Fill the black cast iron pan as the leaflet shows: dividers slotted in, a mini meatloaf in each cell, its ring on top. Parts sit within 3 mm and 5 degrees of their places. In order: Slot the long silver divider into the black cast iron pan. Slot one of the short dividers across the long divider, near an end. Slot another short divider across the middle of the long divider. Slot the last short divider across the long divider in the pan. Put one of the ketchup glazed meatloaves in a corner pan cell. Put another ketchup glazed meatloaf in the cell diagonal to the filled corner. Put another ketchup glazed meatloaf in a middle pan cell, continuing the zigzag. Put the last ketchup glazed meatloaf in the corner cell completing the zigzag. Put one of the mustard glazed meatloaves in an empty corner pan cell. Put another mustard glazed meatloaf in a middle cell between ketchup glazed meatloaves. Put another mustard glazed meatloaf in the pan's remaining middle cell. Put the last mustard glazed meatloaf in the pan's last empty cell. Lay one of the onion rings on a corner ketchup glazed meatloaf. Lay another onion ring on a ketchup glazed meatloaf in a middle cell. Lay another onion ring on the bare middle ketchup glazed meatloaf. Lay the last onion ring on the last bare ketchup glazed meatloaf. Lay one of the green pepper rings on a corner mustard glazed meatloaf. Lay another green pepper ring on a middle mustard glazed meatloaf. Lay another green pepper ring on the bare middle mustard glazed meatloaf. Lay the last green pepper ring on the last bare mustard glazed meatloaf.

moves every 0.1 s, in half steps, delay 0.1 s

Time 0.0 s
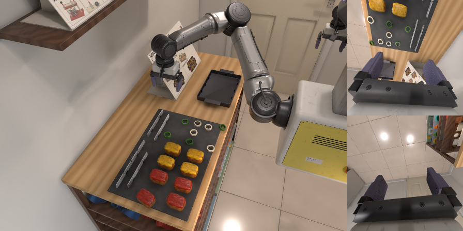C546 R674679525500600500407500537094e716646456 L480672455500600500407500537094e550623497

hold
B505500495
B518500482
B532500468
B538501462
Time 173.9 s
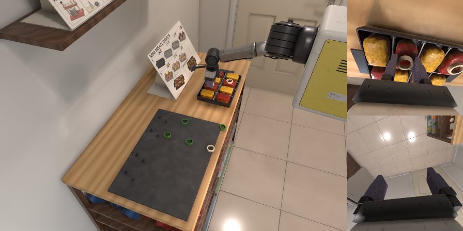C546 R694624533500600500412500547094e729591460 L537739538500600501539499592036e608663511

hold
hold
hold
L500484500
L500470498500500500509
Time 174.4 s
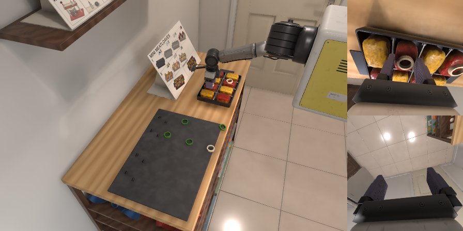C546 R694624533500600500412500547094e729591460 L536740538500600501539499592047e607663511

L501460486
L500460467
L499464436
L499472411498500500500
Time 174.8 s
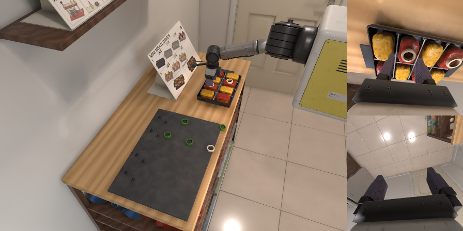C546 R694624533500600500412500547094e729591460 L536732535500600501539499592050e611660512

L499482395
L498488390
L498492390
L498494390e505524481
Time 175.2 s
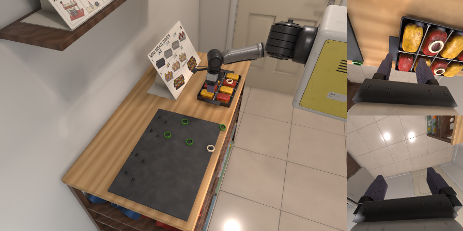C546 R694624533500600500412500547094e729591460 L536727514500600501539499592056e615662508

L498494390e499528479
L498494390e494534476
L498496390e490540473
L498496388e484544471
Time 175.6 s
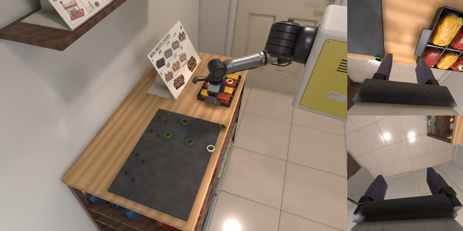C546 R694624533500600500412500547094e729591460 L535726490500600501539499592056e615669503

L498496390
L498498390
L498506397
L498512407
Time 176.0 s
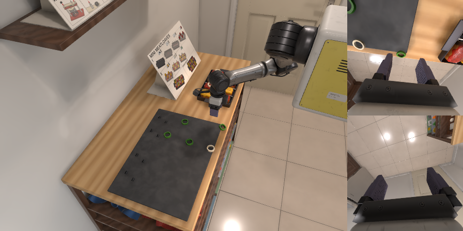C546 R694624533500600500412500547094e729591460 L535725467500600500539500592056e611679496

L499522436
L498528465
L501524488
L501514496
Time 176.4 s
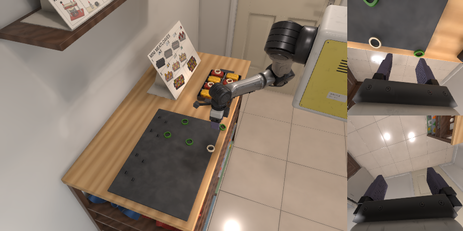C546 R694624533500600500412500547094e729591460 L535729453500600500539500592056e608686489

L500506500
hold
hold
B499500500
B490499500
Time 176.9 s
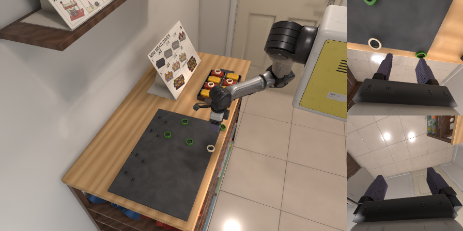C546 R694624533500600500412500547094e729591460 L535731452500600500539500592056e608687488

B475497500
B460496500
B453495500
B456495500
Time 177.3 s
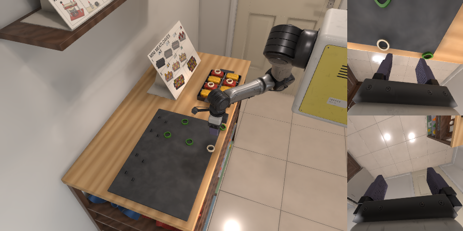C546 R691624524500600500412500547094e725591451 L531731444500600500539500592056e604687480

B468497500
B485499500
hold
hold
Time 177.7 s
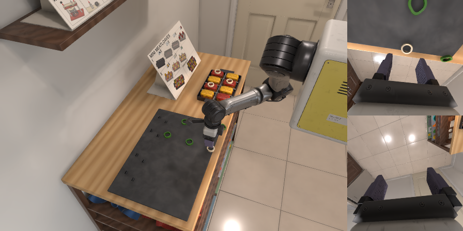C546 R685625511500600500412500547094e720591438 L525731429500600500539500592056e599687466

hold
hold
hold
hold
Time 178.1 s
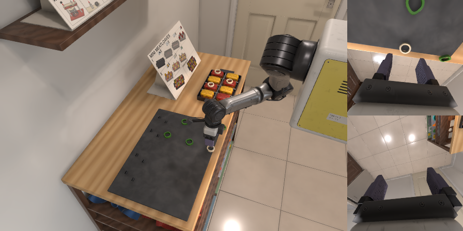C546 R686624512500600500412500547094e720591439 L526731431500600500539500592056e599687467

L500520500
L500540500
L502548500
L502544500
L500532502500500502500
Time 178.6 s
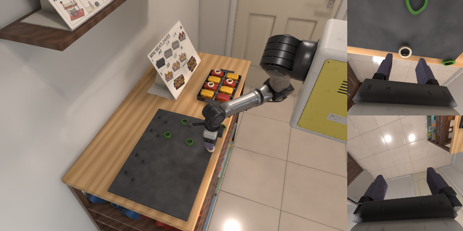C546 R686624512500600500412500547094e720591439 L526738431500600500539500592056e600687466

L500518500
hold
hold
hold
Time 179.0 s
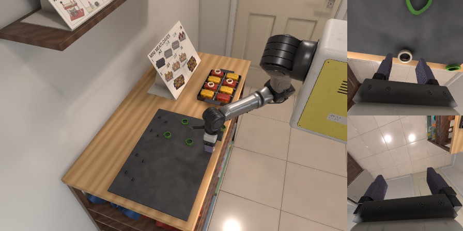C546 R686624512500600500412500547094e720591439 L526742431500600500539500592056e600688464

L500514500500500500494
L500528500
L500530498
L500524500
L500514500
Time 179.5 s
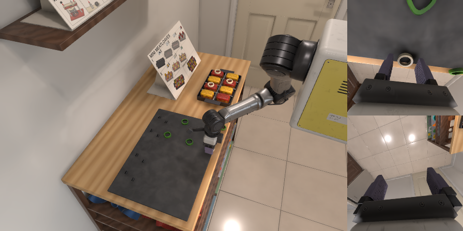C546 R686624512500600500412500547094e720591439 L526747431500600500539500592050e600689463

hold
hold
L500498500500500500482
hold
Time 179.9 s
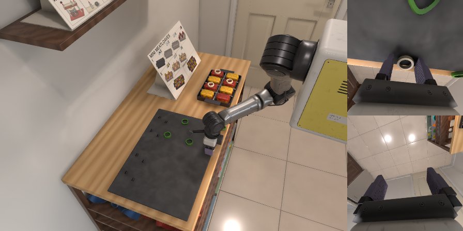C546 R686624512500600500412500547094e720591439 L526749431500600500539500592050e600689463

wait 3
L500500500500500500495
hold
hold
L500484502
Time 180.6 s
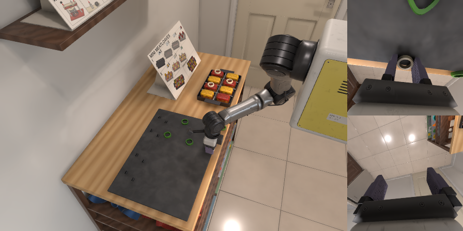C546 R686624512500600500412500547094e720591439 L526749431500600500539500592036e600689463

L501466504
L504448515
L509438529
L515440549
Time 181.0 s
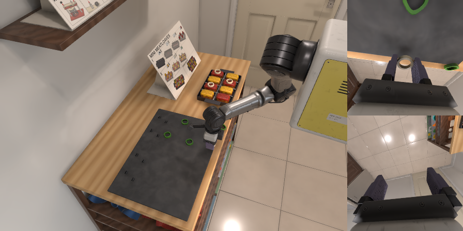C546 R686624511500600500412500547094e720591439 L527740433500600500539500592036e601687465

L521452567e528450546
L526466587
L529478600
L531488608
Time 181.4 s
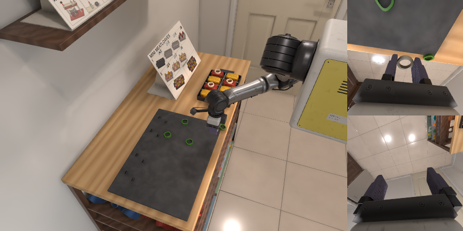C546 R686624512500600500412500547094e720591439 L532731448500600500539500592036e607677474

L531492608
L533494611
L533494609e531438524
L533494609e525442523
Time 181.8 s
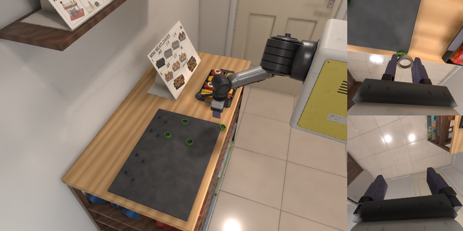C546 R686624512500600500412500547094e720591439 L539729472500600500539500592036e616664480

L533494611e520448519
L533496611e514454518
L531498608
L530504604
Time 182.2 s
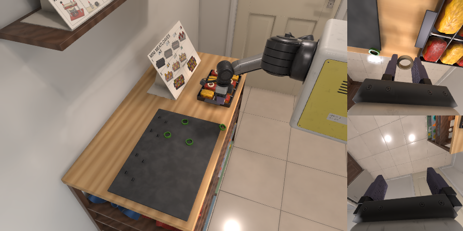C546 R686624512500600500412500547094e720591439 L546728495500600500539500592036e621652484

L528510595
L520520569
L513528540
L505526514
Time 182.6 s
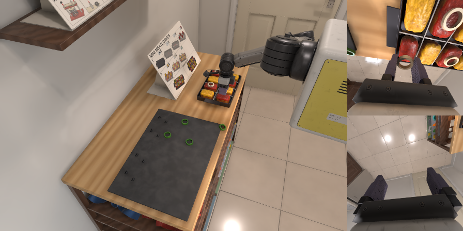C546 R686624512500600500412500547094e720591439 L551731513500600500539500592036e620649487

L501516502
L500506500
hold
hold
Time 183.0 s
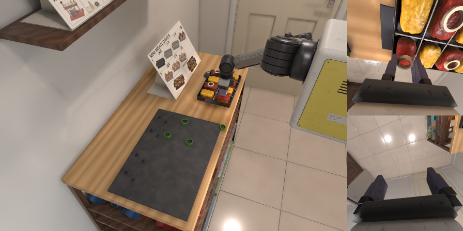C546 R686624512500600500412500547094e720591439 L551734514500600500539500592036e619651487

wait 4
L500514500
L500524500
L498526500
L500520500500500500511
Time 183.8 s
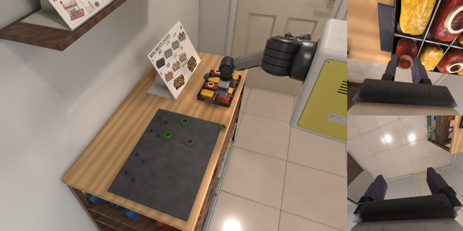C546 R686624511500600500412500547094e720591439 L551737514500600500539500592036e618652486

L500512500
L500504500
hold
hold
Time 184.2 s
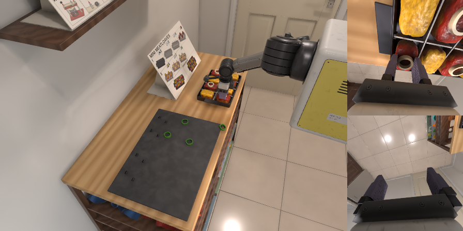C546 R686624512500600500412500547094e720591439 L551740514500600500539500592038e617654486

hold
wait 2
L500480498
L500460492502500500509
L497454468501500502500
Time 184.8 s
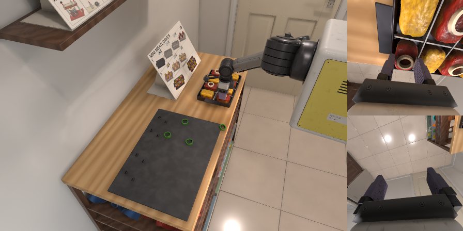C546 R686624511500600500412500547094e720591439 L551738513500600500539500592047e618653486

L494460441502500507500
L490474413505498514500e543498467
L490484397507498520500e549512452
L488496388507498522500e547526442
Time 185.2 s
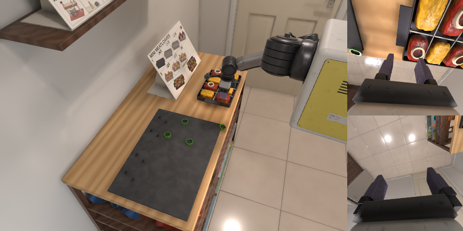C546 R686624512500600500412500547094e720591439 L550730502494600503539500592055e625650482

L488504388507500522500e539522450
L487512392507500520500e527520457
L488520396506498516500e517524463
L491532409503498511500e506532468
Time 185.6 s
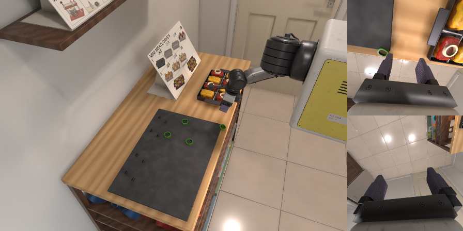C546 R686624512500600500412500547094e720591439 L547730479479597509538500592056e633655471

L494542433501500504500e496536474
L497548460e490534481
L500546482e491528485
L501534494e494518490
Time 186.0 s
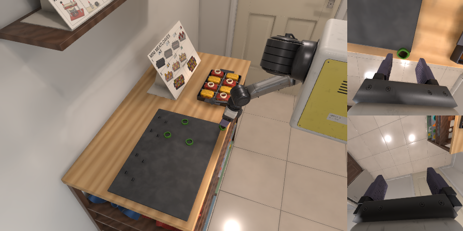C546 R686624511500600500412500547094e720591439 L546738464474596510538500593056e633662466

L501518496e497508495
L500506500
hold
hold
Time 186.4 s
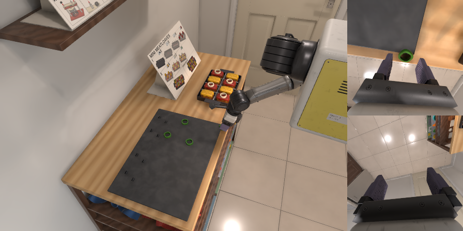C546 R686624512500600500412500547094e720591439 L546743463474596510538500593056e632665464

L495514503501502502494
L492526506
L493530504
L493522504
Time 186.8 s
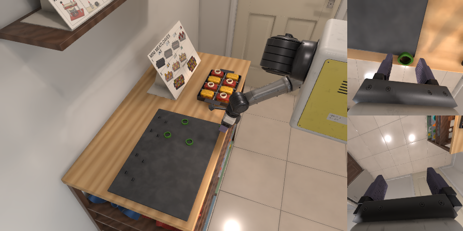C546 R686624511500600500412500547094e720591439 L545747464473596511538500592056e631666463

L495514503
hold
hold
L500498500500500500482
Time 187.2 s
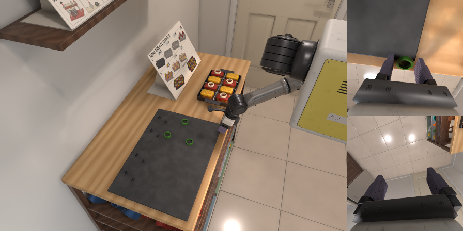C546 R686624512500600500412500547094e720591439 L544749464473596511538500592050e629668463

hold
L500500500
hold
hold
L500500500500500500495
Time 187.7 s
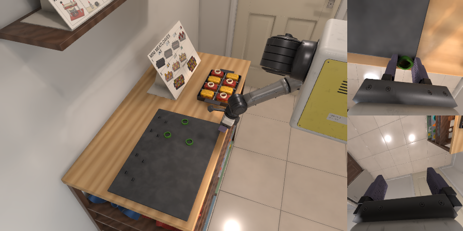C546 R686624512500600500412500547094e720591439 L544749464473596511538500592035e630668463

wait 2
L500486500
L500468502
L502450509e510472517
L506442518498502500500e512460528
L509442537497504497500
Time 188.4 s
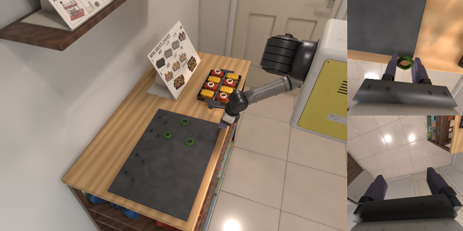C546 R686624511500600500412500547094e720591439 L544743465473596511538500592035e631665465

L515450555495504495500
L519462575494506490500
L524474588493510488500e489436553
L528484597491510485500
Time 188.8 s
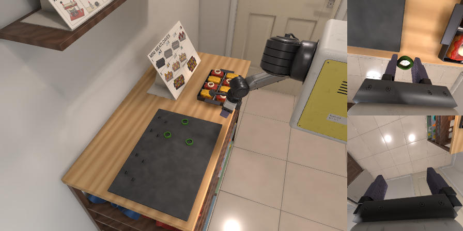C546 R686624512500600500412500547094e720591439 L547732476478597509542501591035e632654473

L529490602491510485500
L529494602491510485500
L529496602493512486500e474456541
L529496602493512486500e470464538
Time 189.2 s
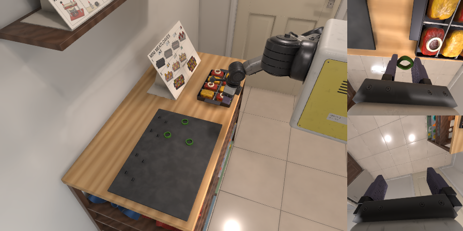C546 R686624512500600500412500547094e720591439 L553730497488599503549503587035e628642483

L529494602493510486500
L529494602493510486500
L529494602494510484500
L529494602495510486500
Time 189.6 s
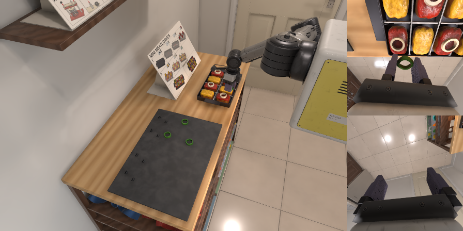C546 R686624512500600500412500547094e720591439 L560729518499600498556502583035e621637490

L529494602496508491500
L529498602
L527502601500502498500
L524508596
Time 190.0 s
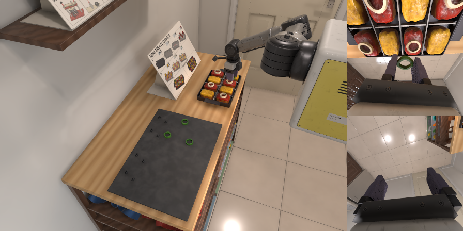C546 R686624512500600500412500547094e720591439 L566728540505600494561501579035e613637496

L520516585
L515524557
L509530529
L503524511
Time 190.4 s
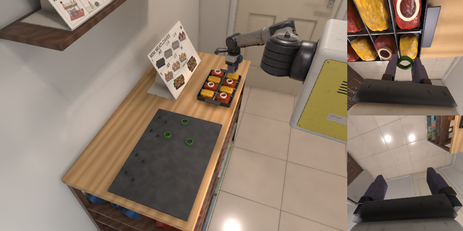C546 R686624512500600500412500547094e720591439 L570730558505600494561501579035e602643499

L501514504
L500506500
L500504498
hold
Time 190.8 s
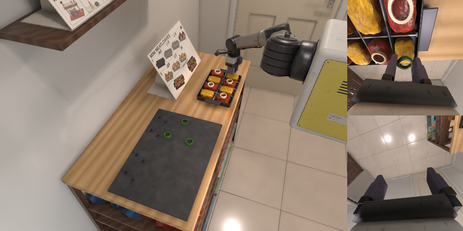C546 R686624512500600500412500547094e720591439 L571734559506600495561501579035e599646499

hold
L500512500
L500524500
L500528498
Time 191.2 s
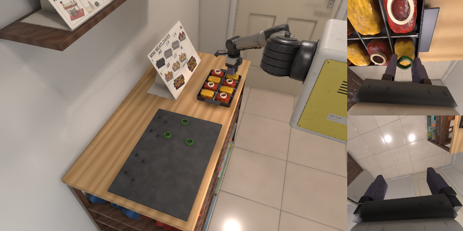C546 R686624512500600500412500547094e720591439 L571736559506600495561501579035e599647499

L500520500500500498512
L500512500
hold
hold
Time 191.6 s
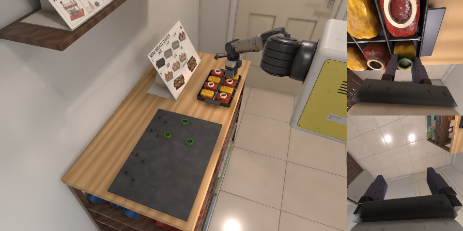C546 R686624512500600500412500547094e720591439 L571740559506600495561500579040e596650498

hold
hold
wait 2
L498480500
L495460495500498502509
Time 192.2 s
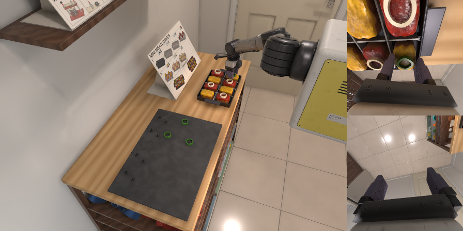C546 R686624512500600500412500547094e720591439 L571739559506600495561500579047e596650498

L480454479
L463460456500496500500
L444472435500488502500
L433484422500482502500
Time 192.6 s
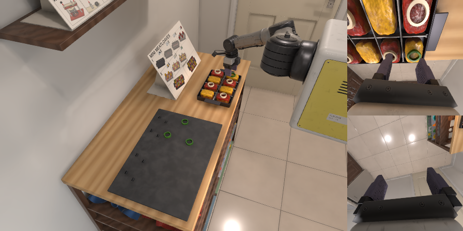C546 R686624512500600500412500547094e720591439 L565730553506600496559500581056e603642499

L426494414499476504500e505476505
L424498414499472504500e497484505
L426498414499470504500
L424502414499470504500
